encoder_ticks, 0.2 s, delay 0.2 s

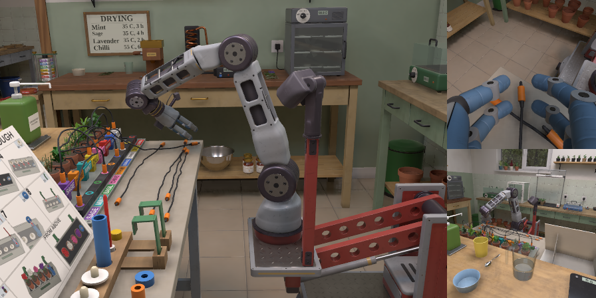R joints 13 13 105 -36 98 -132, 614 -223 858, -62 -45 -65, -58 81 -1, 25, tips 18 -21 146, 18 20 147, -18 20 147, -18 -20 147. Torso joints 77. Base. Camera 437 1382 1295, 3 -95 -30, -100 -2 -2
2199,2190,3248,1642,3160,547,25,18,-21,146,18,20,147,-18,20,147,-18,-20,147,77,0,0,2048

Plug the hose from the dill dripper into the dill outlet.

2203,2184,3270,1633,3138,544,16,18,-17,146,18,16,146,-18,16,146,-18,-17,146,77,0,0,2048
